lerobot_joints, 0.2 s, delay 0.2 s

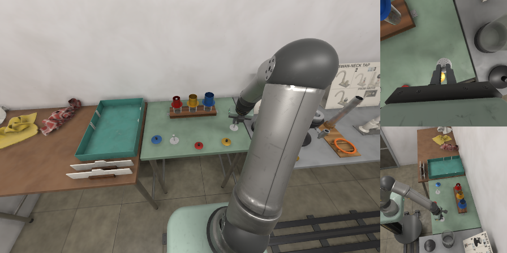R joints 19 26 1 115 2 25 -6, 528 -163 124, 25 -7 -97, -26 -97 0, 11. Torso joints 517. Base. Camera 10 143 724, 64 -6 -76, -9 -100 0
{"j1.pos": 19.5, "j2.pos": 25.7, "j3.pos": 0.6, "j4.pos": 114.8, "j5.pos": 2.1, "j6.pos": 24.5, "j7.pos": -5.6, "grip.pos": 10, "t1.pos": 516.6, "forward.pos": 0.0, "left.pos": 0.0, "turn_left.pos": 0.0}

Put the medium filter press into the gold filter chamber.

{"j1.pos": 11.3, "j2.pos": 27.5, "j3.pos": 1.7, "j4.pos": 103.3, "j5.pos": -0.9, "j6.pos": 34.3, "j7.pos": -0.2, "grip.pos": 6, "t1.pos": 516.3, "forward.pos": 0.0, "left.pos": -0.1, "turn_left.pos": 0.0}
